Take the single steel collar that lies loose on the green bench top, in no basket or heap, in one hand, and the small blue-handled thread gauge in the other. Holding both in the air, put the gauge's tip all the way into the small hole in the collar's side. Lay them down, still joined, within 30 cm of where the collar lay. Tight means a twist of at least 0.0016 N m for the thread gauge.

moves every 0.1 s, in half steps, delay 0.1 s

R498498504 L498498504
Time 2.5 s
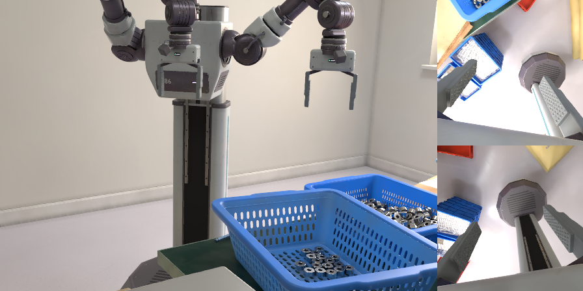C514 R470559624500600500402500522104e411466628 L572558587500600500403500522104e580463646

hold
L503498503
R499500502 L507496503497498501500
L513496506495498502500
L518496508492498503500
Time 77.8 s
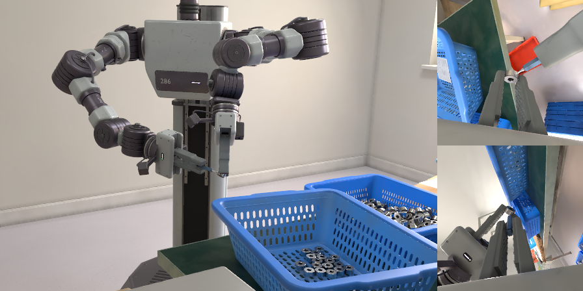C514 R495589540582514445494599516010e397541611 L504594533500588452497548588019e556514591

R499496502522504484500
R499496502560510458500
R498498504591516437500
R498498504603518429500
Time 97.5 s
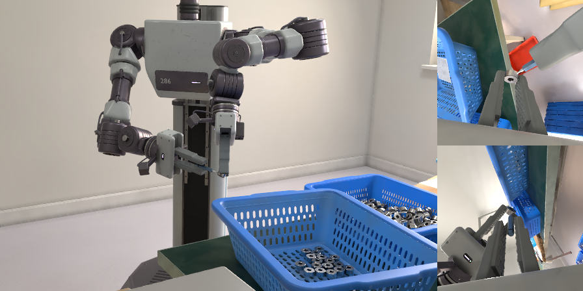C514 R496589540582514445493599515016e418592637 L504594533500588452497548588019e556514591

R497498501400482568500
R497498501394482572500e448476479
R498498504394484572500
R498498504394484572500
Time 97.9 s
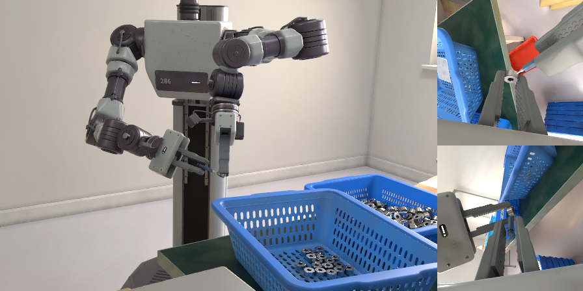C514 R496589540583514445457578454016e410589634 L504594533500588452497548588019e556514591

R498498504394482572500
R498498504394482572500
R499498502394482572500
R499498502395482570500
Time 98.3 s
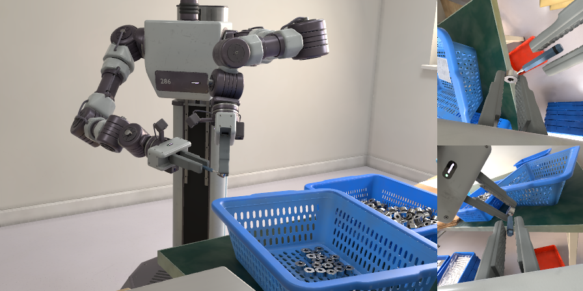C514 R496589540582514445443511418016e401584631 L504594533500588452497548588019e556514591

R497496501395482570500
R498498504394482572500e473456477
R498498504392482573500
R498498504392482573500
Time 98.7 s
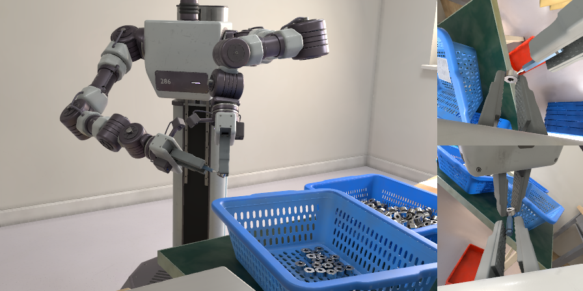C514 R496589540582514445474423441016e395577627 L504594533500588452497548588019e556514591

R499498502394482572500
R499496502394482572500
R498496504395482570500
R498498504395482570500
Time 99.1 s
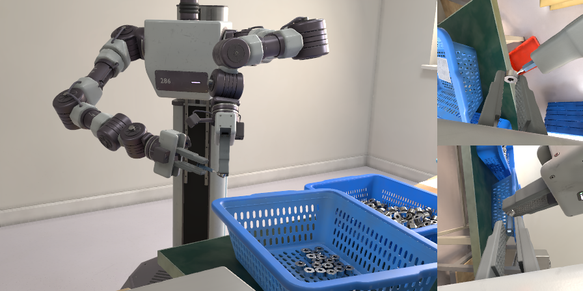C514 R496589540582514445524403511016e392568623 L504594533500588452497548588019e556514591

R499498502394482572500e500454476
R499498502394482572500
R499496502393482571500
R498498504393482571500
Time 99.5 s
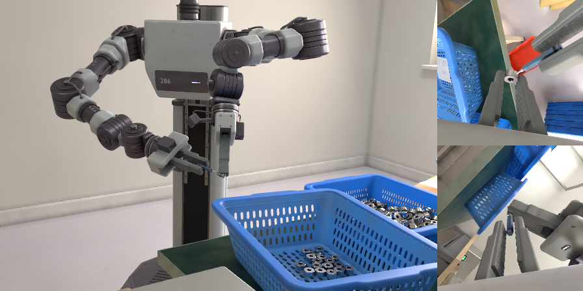C514 R496589540582514445553446566016e391559618 L504594533500588452497548588019e556514591

R498498504394482572500
R499498502392482573500e519454478
R499496502393482571500
R499498502394482572500
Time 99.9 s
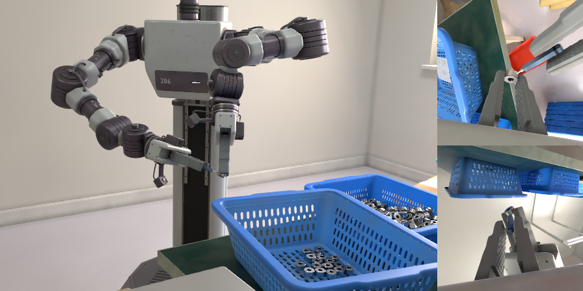C514 R496589540582514445545542578016e392551615 L504594533500588452497548588019e556514591

R499498502394482572500
R498498504400484568500
R498498504435490544500
R498498504473496517500
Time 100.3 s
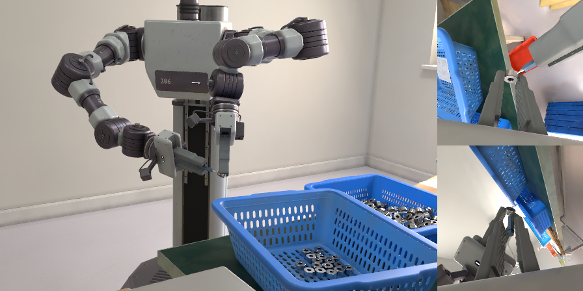C514 R496589540582514445502596528016e396543611 L504594533500588452497548588019e556514591

R499498502
hold
R499496502500500500500
R498498504500500500492
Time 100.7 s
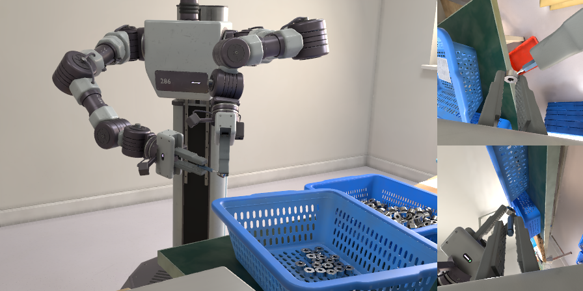C514 R496589540582513445494599516016e397542611 L504594533500588452497548588019e556514591

hold
hold
hold
R499498502522504485500
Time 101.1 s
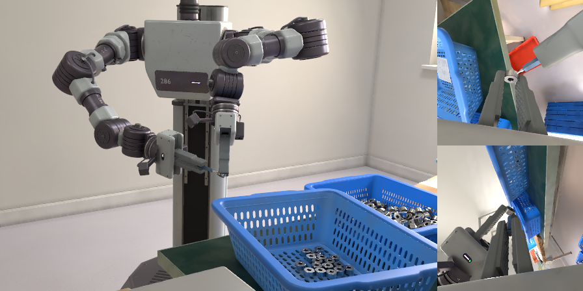C514 R496589540582514445494599516008e397542611 L504594533500588452497548588019e556514591

R499498502562510459500
R498498504593516438500e484534512
R498498504603518429500
R498496504604518428500
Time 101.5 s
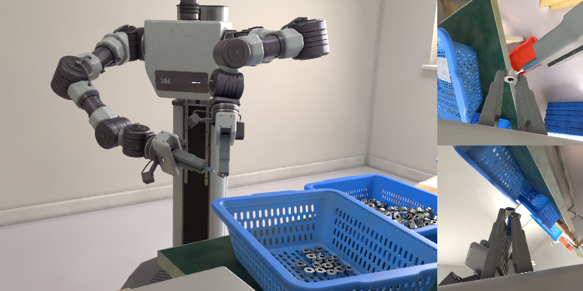C514 R496589540582514445524579556008e395545612 L504594533500588452497548588019e556514591

R499498502604518428500
R499496502606518427500
R499498502606518427500
R499496502606518428500e496540518
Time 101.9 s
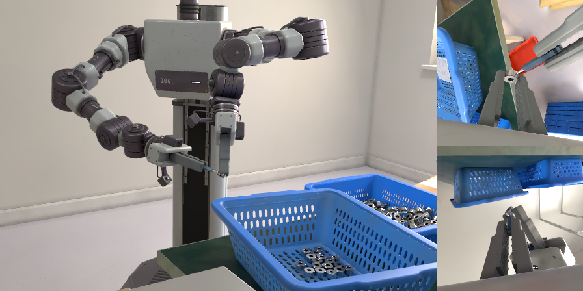C514 R496589540582514445556503583008e391554616 L504594533500588452497548588019e556514591

R499496502606518428500
R499496502603518429500
R499498502604518428500
R499498502604518428500
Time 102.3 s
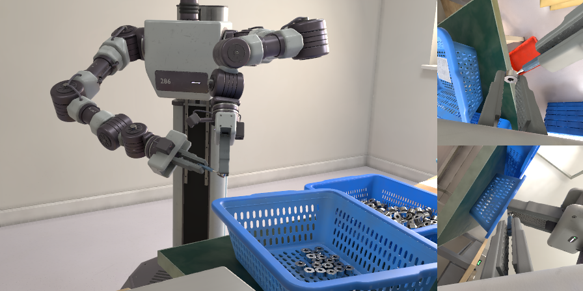C514 R496589540582514445545424548008e390563620 L504594533500588452497548588019e556514591

R499498502606518428500e514538517
R499496502606518427500
R499496502606518427500
R499498502606518427500
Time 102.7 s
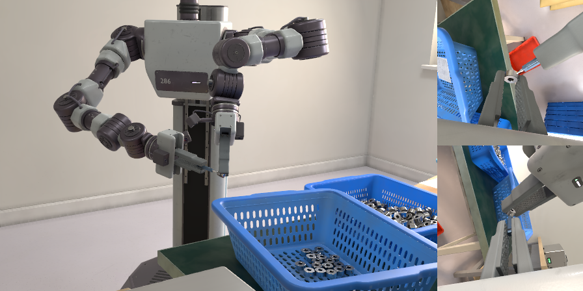C514 R496589540582514445501403477008e392571624 L504594533500588452497548588019e556514591

R499498502606518428500
R499498502606518428500
R499498502606518428500e529530515
R499498502606518428500
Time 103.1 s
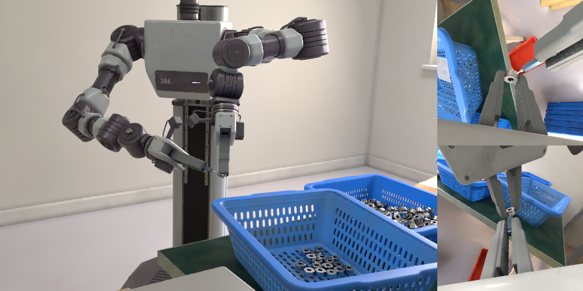C514 R496589540582514445456455423008e397580629 L504594533500588452497548588019e556514591

R499498502606518428500
R499498502606518428500
R499498502606518428500
R499496502606518427500
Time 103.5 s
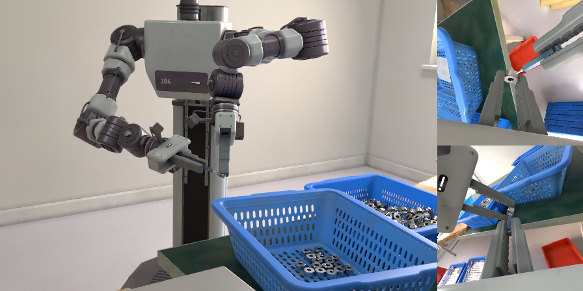C514 R496589540582514445444540427008e404586632 L504594533500588452497548588019e556514591

R499496502606518428500
R499496502606518428500
R499496502604518428500
R499498502582514442500
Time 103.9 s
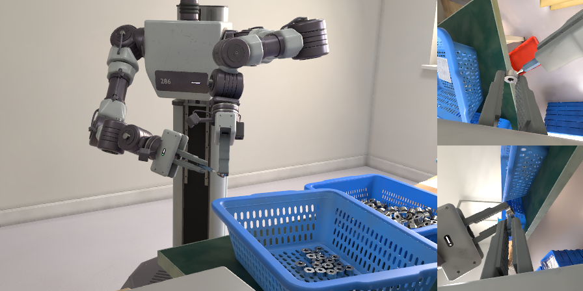C514 R496589540582514445475596487008e413590635 L504594533500588452497548588019e556514591

R499498502542508468500
hold
R498496504500500500500
hold
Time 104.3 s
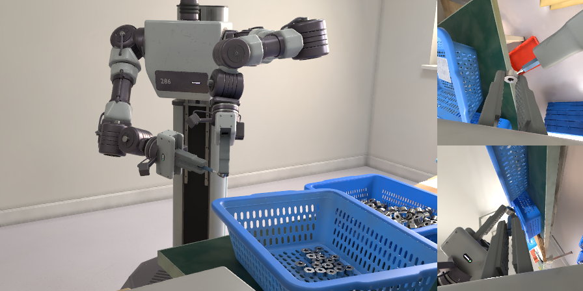C514 R496589540582513445495599516008e419592637 L504594533500588452497548588019e556514591

hold
hold
hold
R499498502500500500508
hold
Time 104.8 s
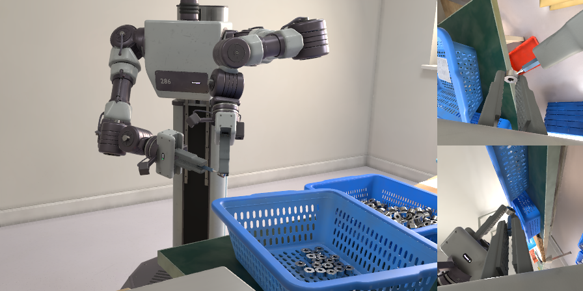C514 R496589540582514445494599516008e418592637 L504594533500588452497548588019e556514591

hold
hold
R498498504477496514500
R498498504438490541500e465488489
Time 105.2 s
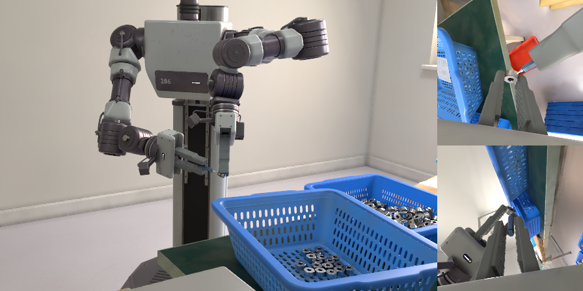C514 R496589540582514445493599515016e418592637 L504594533500588452497548588019e556514591

R497498503407484562500
R497496503395482570500
R498498504395482570500
R501496503394482572500
